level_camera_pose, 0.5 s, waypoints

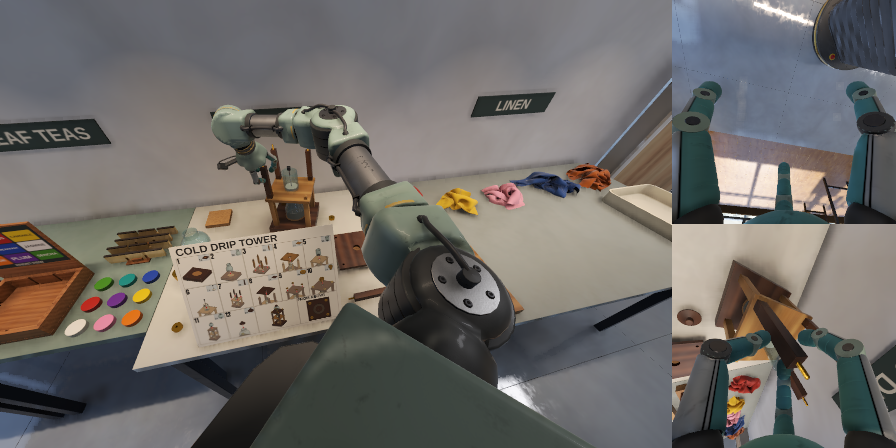R -251 405 688, 3 86 52, 4 -52 86, 37, tips 0 -26 147, 23 13 147, -23 13 147. L -353 323 -496, 0 100 0, 55 0 84, 142, tips 0 82 147, 71 -41 147, -71 -41 147. Base. Head -57 43. Camera 696, 0 69 73, 100 0 0
R437601422503586552504448586037t500500500i500500500m500500500 L412581126500600500555500584142t500500500i500500500m500500500 B500500500 E500500

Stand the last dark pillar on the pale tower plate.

R437591417502586552503448586037t500501500i498499500m501500500
